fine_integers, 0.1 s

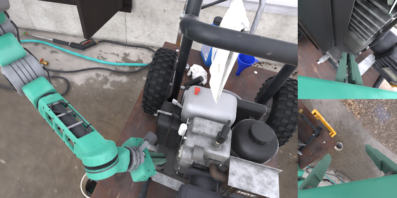R 474 -34 921, 0 0 -100, 0 -100 0, 104. L 525 353 757, 37 65 -67, 87 -49 1, 7. Base. Camera 625 111 1447, -34 46 -82, 76 65 5
47427,-3449,92096,-31404,6,27,10400,52452,35324,75703,-21971,-12975,-9826,672,0,0,0

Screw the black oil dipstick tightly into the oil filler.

47501,-3493,92127,-31413,5,-1,10400,52665,35234,75604,-23881,-10482,-10571,0,2,5,-3
